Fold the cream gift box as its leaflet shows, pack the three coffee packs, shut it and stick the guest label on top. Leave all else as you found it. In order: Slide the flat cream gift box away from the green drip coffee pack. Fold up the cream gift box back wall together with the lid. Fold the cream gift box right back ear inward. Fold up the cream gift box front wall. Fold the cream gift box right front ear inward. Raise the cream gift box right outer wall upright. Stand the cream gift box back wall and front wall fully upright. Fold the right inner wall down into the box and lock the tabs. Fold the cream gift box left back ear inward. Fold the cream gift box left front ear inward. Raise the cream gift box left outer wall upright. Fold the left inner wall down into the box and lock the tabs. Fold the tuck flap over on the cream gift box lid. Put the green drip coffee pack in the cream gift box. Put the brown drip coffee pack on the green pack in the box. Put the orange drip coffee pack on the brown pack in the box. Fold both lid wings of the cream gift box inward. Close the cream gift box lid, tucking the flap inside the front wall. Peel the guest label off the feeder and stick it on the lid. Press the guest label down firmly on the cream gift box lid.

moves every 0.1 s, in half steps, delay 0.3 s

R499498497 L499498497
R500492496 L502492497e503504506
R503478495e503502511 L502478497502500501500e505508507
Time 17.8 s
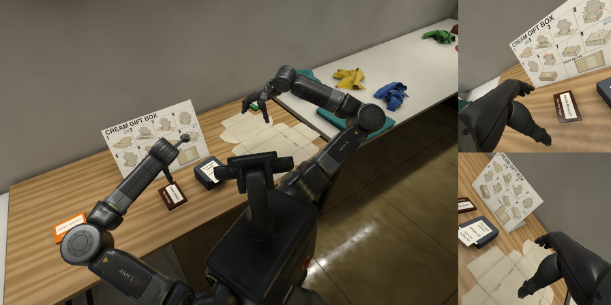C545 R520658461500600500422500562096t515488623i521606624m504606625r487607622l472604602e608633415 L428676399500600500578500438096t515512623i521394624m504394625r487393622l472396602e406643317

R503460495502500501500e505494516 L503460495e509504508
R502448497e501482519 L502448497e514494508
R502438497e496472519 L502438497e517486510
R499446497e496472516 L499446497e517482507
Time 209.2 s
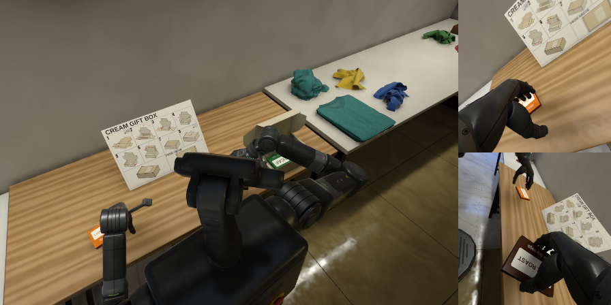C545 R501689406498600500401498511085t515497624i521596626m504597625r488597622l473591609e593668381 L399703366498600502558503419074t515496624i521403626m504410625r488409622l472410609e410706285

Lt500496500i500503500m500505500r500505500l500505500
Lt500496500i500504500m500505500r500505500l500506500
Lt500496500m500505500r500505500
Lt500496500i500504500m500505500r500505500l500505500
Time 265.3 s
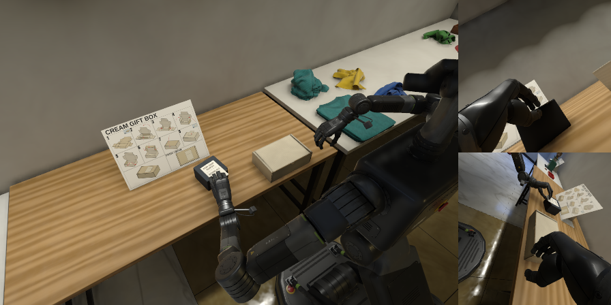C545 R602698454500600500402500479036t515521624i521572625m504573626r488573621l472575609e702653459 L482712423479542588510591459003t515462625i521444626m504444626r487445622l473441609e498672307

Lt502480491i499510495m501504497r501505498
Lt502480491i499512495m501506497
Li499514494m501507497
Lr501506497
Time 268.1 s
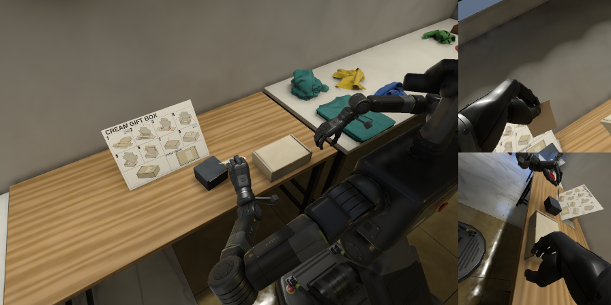C545 R602699454500600500402501478036t515521624i521572625m504573626r488573621l472575609e702653459 L506682422481534592509594467000t516456623i521446625m504446625r488453620l473449609e496661300

L601492562503506490500e537594572
L599502561503506490500e544588576
L599510561503506490500e555586577
L595516559505504491500e560576577
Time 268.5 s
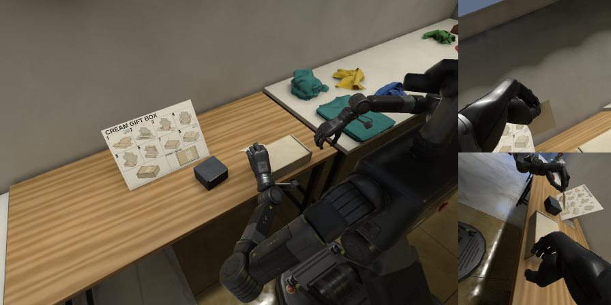C545 R602699454500600500403501478036t515521624i521572625m504573626r488573621l472575609e702653459 L527678435487533594514594469000t516456623i521446625m504446625r488453620l473449609e502681312

L592520557505506491500
L583522552502506492500
L571518545502504492500
L558514535503504495500
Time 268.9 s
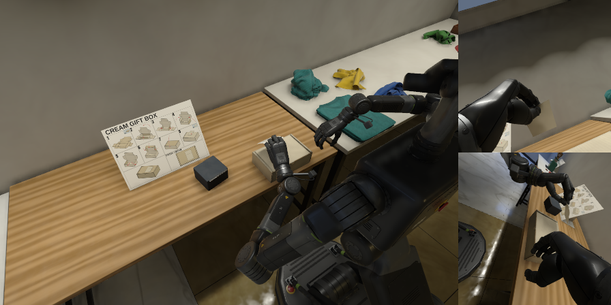C545 R602698454500600500402500478036t515521624i521572625m504573626r488573621l472575609e702653459 L547681447492530595519594472000t516456623i521446625m504446625r488453620l473449609e514697328

L545512526502504497500
L524506514
hold
L498500499
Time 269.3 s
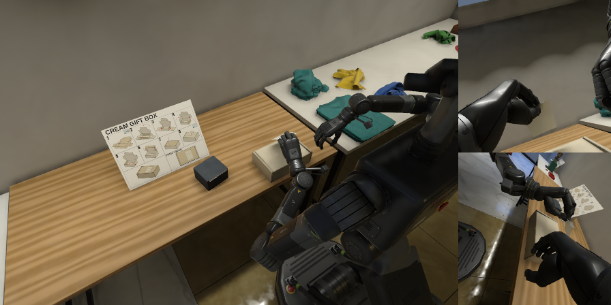C545 R602699454500600500403500478036t515521624i521572625m504573626r488573621l472575609e702653459 L560685455496529596522594472000t516456623i521446625m504446625r488453620l473449609e524704337

hold
hold
hold
hold
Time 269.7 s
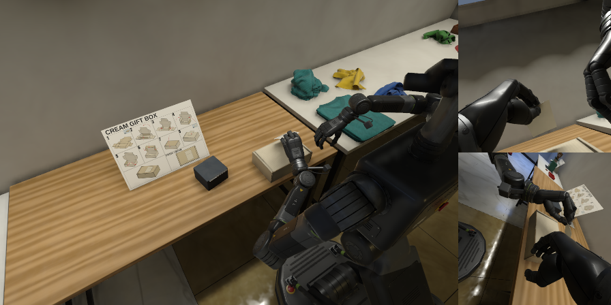C545 R602699454500600500403500478036t515521624i521572625m504573626r488573621l472575609e702653459 L561685456496529596522593472000t516456623i521446625m504446625r488453620l473449609e526704338

L497498498
hold
L498498496
hold
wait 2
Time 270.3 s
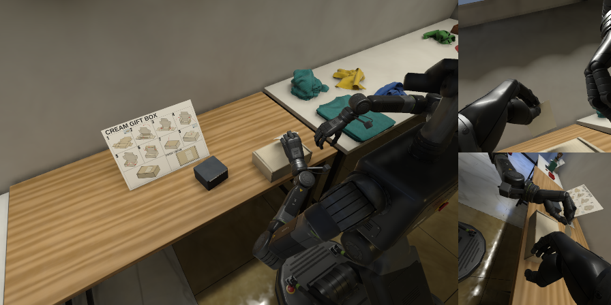C545 R602699454500600500402500478036t515521624i521572625m504573626r488573621l472575609e702653459 L561685456496529596522593472000t516456623i521446625m504446625r488453620l473449609e525704338

L501514498499498502500e500500500
L503528495496496507500e502502497
L506536494495496509500e506504494
R496498502500498500500 L504534493496496507500e508504493
R484496528502488504500 L503530495497498505500e506502497
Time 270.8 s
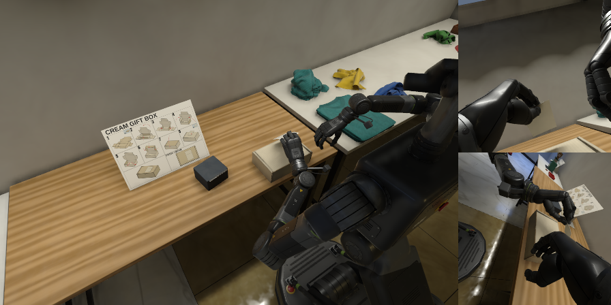C545 R602699454500600500402500478036t515521624i521572625m504573626r488573621l472575609e702653459 L561686456496529595522594472000t516456623i521446625m504446625r488453620l473449609e525704337

R467496557506476506500 L502526497
R454496582508466507500e443506527 L501522498
R445496589508464507500 L499516497t502485494i498514494m500506497
R437496586508470507500 L501514494
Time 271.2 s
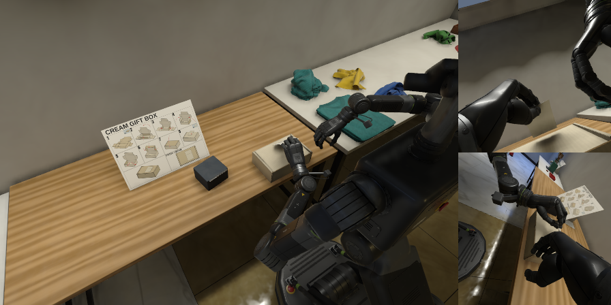C545 R600698458499600501404499472036t515521624i521572625m504573626r488573621l472575609e699654461 L562694454492532594517594470000t516456623i521446625m504446625r488453620l473449609e526705336

R432498576506480506500 L502514492
R432496563503490502500 L502514492
R435498546 L501514494
R438500516 L501514494
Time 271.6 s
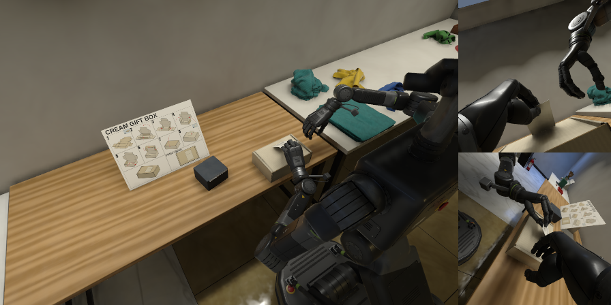C545 R589698476493600505413497452036t515521624i521572625m504573626r488573621l472575609e683656466 L563698454492532594517594470000t515457623i519447625m504447625r488453620l473449609e527705335

R442506485e453500506 L501512494
R437506464 L503506495
R431506459 L502502497
R428508457
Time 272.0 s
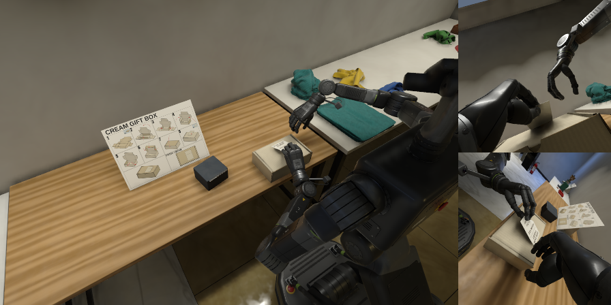C545 R576698483493600505414497449036t515521624i521572625m504573626r488573621l472575609e669656469 L563701453492532594517594470000t515457624i519447625m504447625r488453620l473449609e527706334

R429510460
R442516465
R456524473
R476534482
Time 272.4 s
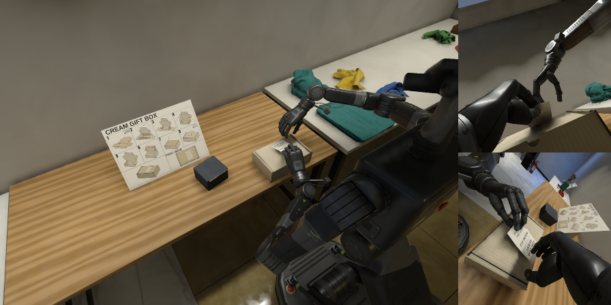C545 R563700476493600506414497449036t515521624i521572625m504573626r488573621l472575609e660657469 L564702452492532594517594470000t515457624i519447625m504447625r488453620l473449609e528706334

R492538491
R500532496e502510497
R501522498
R503516499
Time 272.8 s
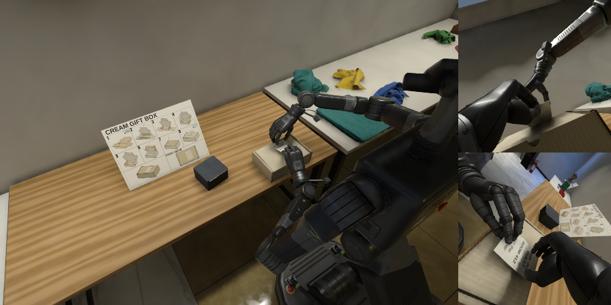C545 R553705470493600506414497449036t515521624i521572625m504573626r488573621l472575609e651660467 L563702452492532594517594470000t515457624i519447625m504447625r488453620l473449609e528706334

hold
Lt503483493i501514494m500504498
hold
hold
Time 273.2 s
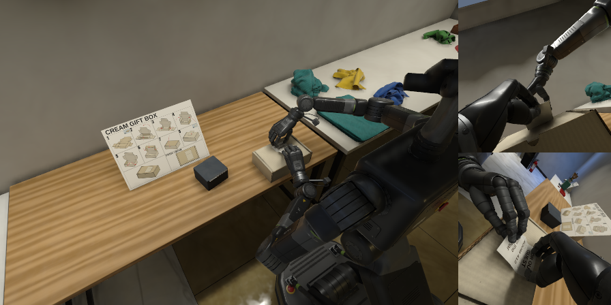C545 R553708470493600506414497450036t515521624i521572625m504573626r488573621l472575609e651661467 L563702452492532594517594469000t515457624i519447625m504448624r488453620l473449609e528706334

R503518499t499501501 L500492500t501491497i500507497m500502499
R504522498499500502500 L498490499t499500500i499500500m501500500
Lt500501500i499499500m500499500r500499500l500499500
Rt499501500 Lt500501499i499498500m500498500r500498500l500498500
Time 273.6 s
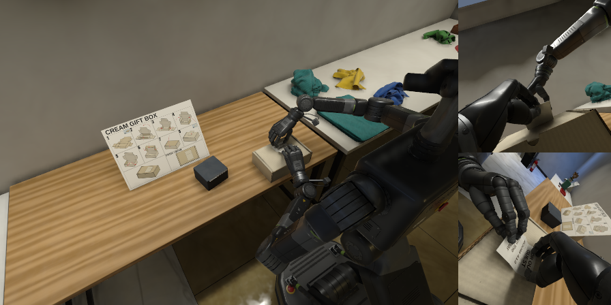C545 R553708470494600506414498450036t515521624i521572625m504573626r488573621l472575609e651661467 L563702453492532594517594469000t515457624i520447625m504447624r488453620l473449609e528706334

Lt500500499i500497500m500497500r500497500l500497500
Lt500500499i500497500m500496500r500496500l500496500
Lt500507499i500492500m500491500r500489500l500491500
L501498498t501512499i501489500m500489501r500485501l499487500
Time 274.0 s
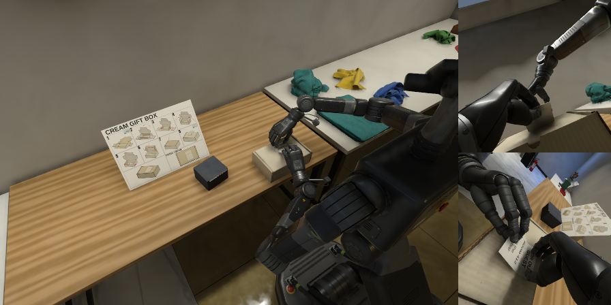C545 R553708470493600507414498450036t514521624i521572625m504573626r488573621l472575609e651661467 L563701452492532594517594470001t515462625i519445625m504446624r488452620l473448609e527706334

Rt501501501 L508498486t501513499m500491501l498488500
L514496471t500510500r500491501l500491500
L513492448t501503499i501498500
L505490422t501499499
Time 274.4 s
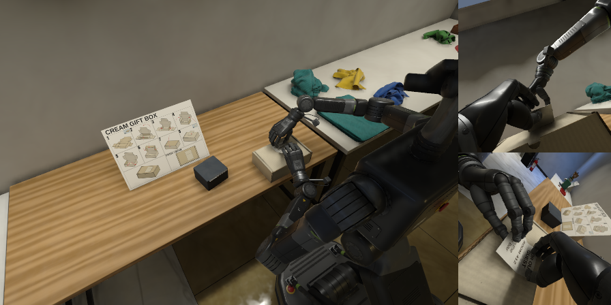C545 R553709470493600507414498450036t514521624i521572625m504573626r488573621l472575609e651661467 L563701452492532594517594470017t515469624i519438625m504438625r488441621l473439609e527706334

Rt499497501 L481490409496502500500t501495500
L456492408492504502500t500495501
Rt501496500 L429494418485510506500e413416418
L413496430480514507500e399388427
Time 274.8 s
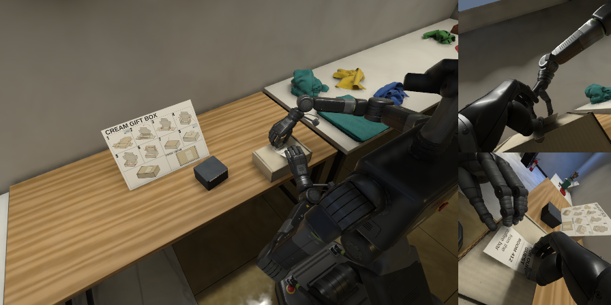C545 R553708470493600507414498450033t515524624i521572625m504573626r488573621l472575609e651661467 L565700443492532594517594470031t515479623i521433625m504433625r488432622l473430609e527705327

L406494440478516510500
R503518502t501496501 L411496443478516510500
R503500502 L419496447479514509500
R507484499 L431496456480512507500
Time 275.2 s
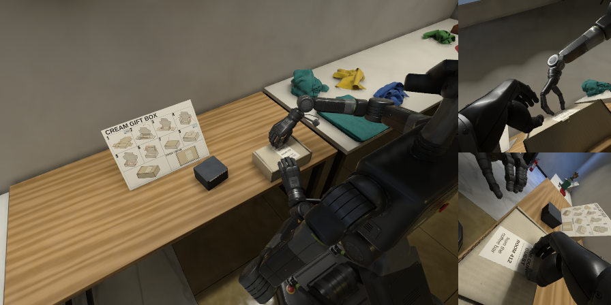C545 R553709469493600507414498450035t515523624i521572625m504573626r488573621l472575609e651661467 L551699423497542591511590458026t515474624i521432625m504433625r488432622l473430609e506682306

R518478480 L444498466485510506500
R527484460t501500500 L457498474488508505500
R524508465t500502500 L478498483494504503500
R512524484
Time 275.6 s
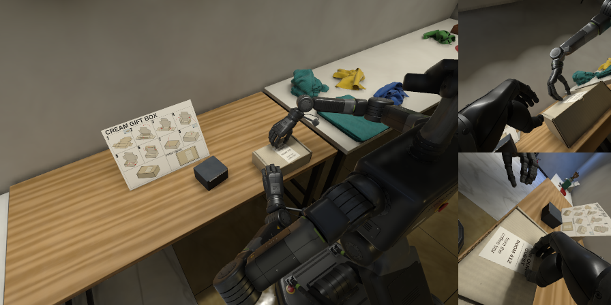C545 R553708469494600506414498450038t515520625i521572625m504573626r488573621l472575609e652661467 L536699413503554584502584446026t515474624i521432625m504433625r488432622l473430609e497662299

R503528499
R501516503
R502500501
R504484498
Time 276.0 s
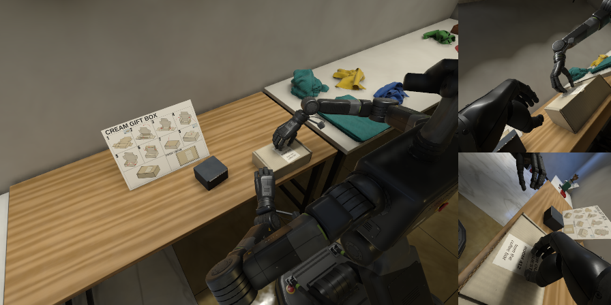C545 R557709463493600506414497450037t516520625i521572625m504573626r488573621l472575609e656662467 L530699409504558581498581442026t515474624i521432625m504433625r488432622l473430609e495652297

R514478480
R524484461
R522508464e523502499
R512526486
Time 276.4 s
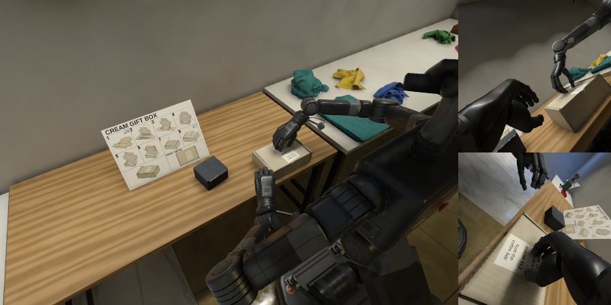C545 R557707463493600506414497450036t515521625i521572625m504573626r488573621l472575609e657661467 L530699409504558581498581442026t515474624i521432625m504433625r488432622l473430609e495652297

R503528499
R501516503
R502498501
R504482498
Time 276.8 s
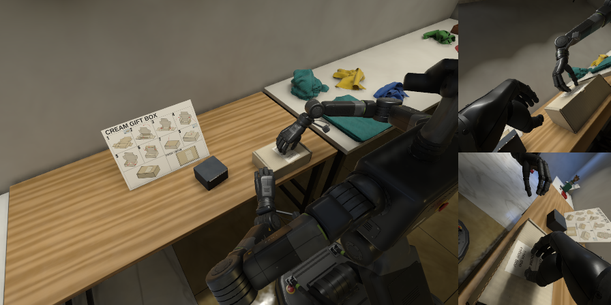C545 R560709457493600506414497450036t515521625i521572625m504573626r488573621l472575609e660662467 L530699409504558581498581442026t515474624i521432625m504433625r488432622l473430609e495652297

R515476478
R527486460
R523508467
R511524485
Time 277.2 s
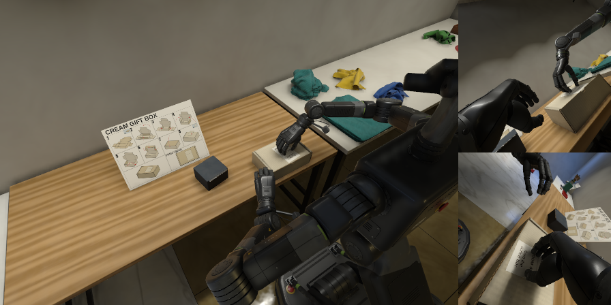C545 R561707457493600506414497450036t515521625i521572625m504573626r488573621l472575609e661661467 L530699409504558581498581442026t515474624i521432625m504433625r488432622l473430609e495652297

R503526499
R500520500
R502516501
hold
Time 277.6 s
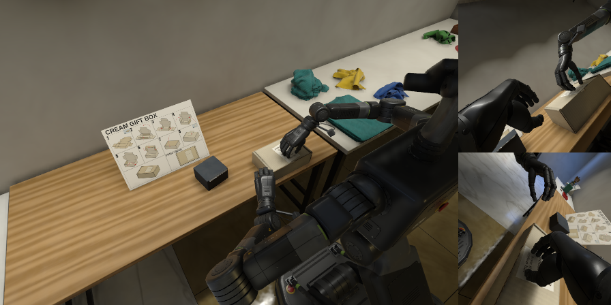C545 R564708451493600506414497450036t515521625i521572625m504573626r488573621l472575609e664663467 L531699409504558581498581442026t515474624i521432625m504433625r488432622l473430609e495652297

Rt500501500
Rt500501500
hold
hold
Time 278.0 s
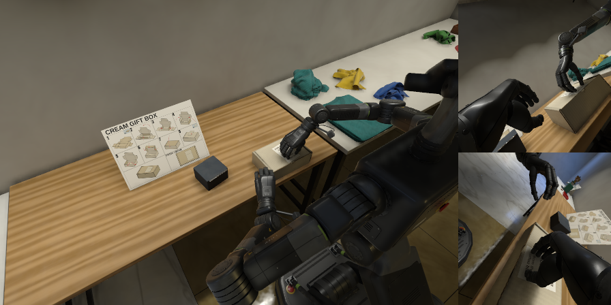C545 R564709451493600507414498450037t515521624i521572625m504573626r488573621l472575609e664663467 L531699409504558581498581442026t515474624i521432625m504433625r488432622l473430609e495652297

hold
Rt500502500 L502500505
hold
L502498505
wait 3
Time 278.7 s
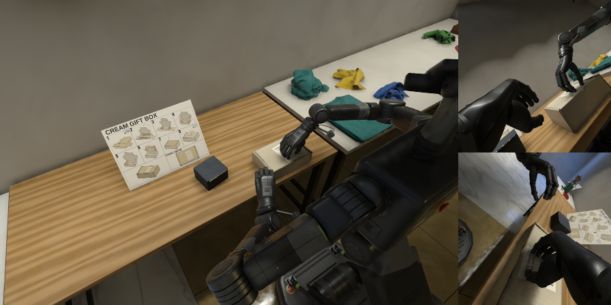C545 R564709451493600507414498450037t515521624i521572625m504573626r488573621l472575609e664663467 L531699409504558581498581442026t515474624i521432625m504433625r488432622l473430609e495653297

R501488503t501496501i500505500m500505500r500505500l500505500 Lt500505500i500495500m500495500r500495500l500495500
R507462504497500501500t501489501i500510500m500510500r500511500l501508500 Lt500510500i500490500m500489500r500489500l500490500
R535444508497506501500t501483500i500515500m500515500r500515500l501512500e538470510 Lt500515500i500485500m500485500r500487500l500485500
R570448510496514500500t500482499i500517500m500517500r500517500l500513499e570466505 Lt500517500i500483500m500483500r500485500l500484499
R599462512495520497500t499483499i500515500m500517499r500517500l500513497 Lt500518500i500483500m500483500r500483500l500485497
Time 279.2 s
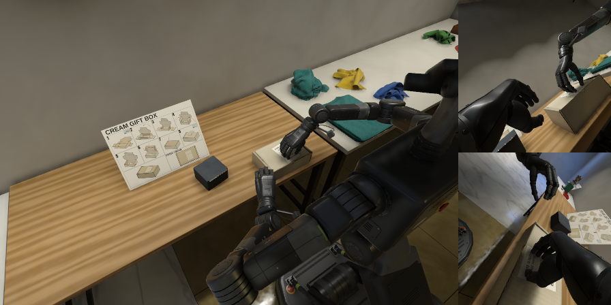C545 R564708451494600506414498450041t515519625i521575625m504575626r488576621l472578609e664662467 L531699410504558581498581442032t515477624i521430625m504430625r488429622l473427609e495653297

R608472516495522497500t499483499i500516499m500517500r500516500l500512495 Lt500518500i500483500m500483500r500481500l500487496
R608482516494520494500t500488499i500512499m500512500r500509500l499511494 Lt500517498i500484499m500483499r500483500l499488494
R606482516494520494500r500507500l499507496 Lt500511498m500488500r500491500l499491496
R594484512496518495500l499506497 Li500495499r500494500
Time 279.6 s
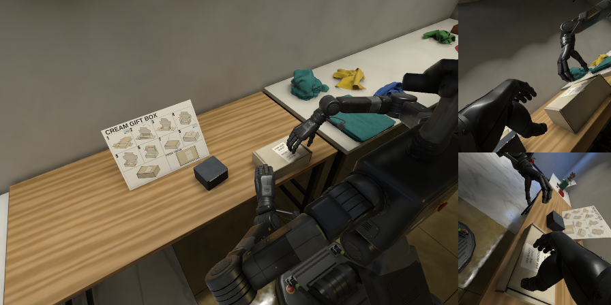C545 R576699453495600505410497457079t515500624i521594626m504594626r488595622l473593608e676657467 L531699410504558581498581442069t515495625i521411625m504411626r488412622l473408608e495653297

R583484512496516495500r500502500 L500500500
R566488510498514496500
R552490509498510496500
R529496505
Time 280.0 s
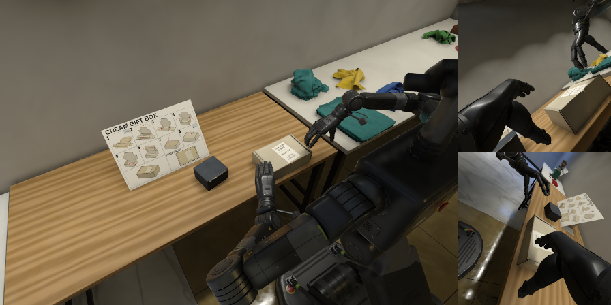C545 R598695456498600502404499471096t515488623i521604625m504606626r488607622l473601604e698652461 L531699410504558581498581442096t515512623i521394624m504394625r488395622l472397603e495653297

R510498503498502499500
hold
hold
hold
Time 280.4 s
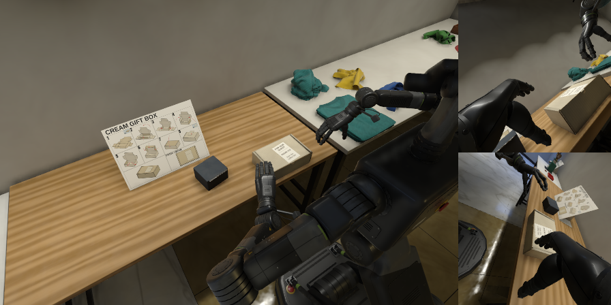C545 R609693457500600500403500478096t515488623i521604625m504606626r488607622l472604602e708648456 L531699410504558581498581442096t515512623i521394624m504394626r488393622l472396602e495653297

hold
hold
L500500500
hold
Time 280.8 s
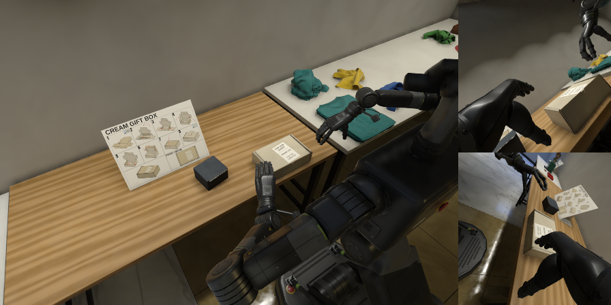C545 R609694457500600500402500478096t515488623i521604625m504606626r488607622l472605602e708648456 L531699410504558581498581442096t515512623i521394624m504394626r488393622l472396602e495653297

hold
hold
L500498500
hold
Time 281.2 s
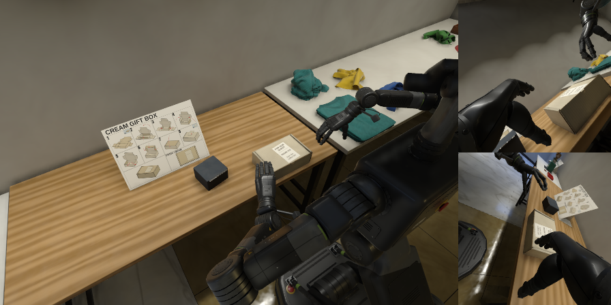C545 R609694457500600500402500478096t515488623i521604625m504606626r488607622l472605602e708648456 L531699410504558581498581442096t515512623i521394624m504394626r488393622l472396602e495653297

hold
hold
hold
hold
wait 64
done
